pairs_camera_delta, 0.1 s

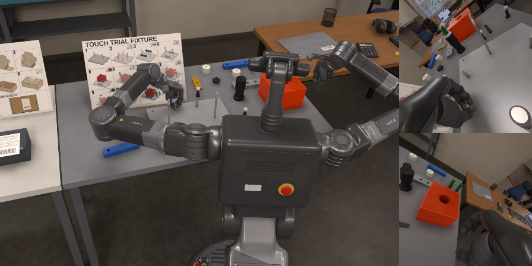R 474 -199 1553, -4 74 67, 3 -67 74, 29, tips 16 25 124, 24 69 125, 6 69 125, -10 40 66, -22 39 59. L -107 -121 1682, -2 74 67, -84 35 -41, 4, tips 15 -37 125, 24 -57 126, 6 -54 126, -10 -42 58, -22 -41 53. Base. Camera 1084, 4 -74 -67

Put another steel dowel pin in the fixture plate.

R: position x=+0 y=+0 z=+0 rotation rx=+0.0 ry=-0.1 rz=+0.1 grip=-1 thumb thumb_x=+0 thumb_y=+0 thumb_z=+0 index index_x=+0 index_y=+0 index_z=+0 middle middle_x=+0 middle_y=+0 middle_z=+0 ring ring_x=+0 ring_y=+0 ring_z=-1 little little_x=+1 little_y=+0 little_z=+0 | L: position x=+0 y=-2 z=-2 grip=+1 thumb thumb_x=+0 thumb_y=+1 thumb_z=+0 index index_x=+0 index_y=-1 index_z=+0 middle middle_x=+0 middle_y=-1 middle_z=+0 ring ring_x=+0 ring_y=+0 ring_z=-2 little little_x=+0 little_y=+0 little_z=-1
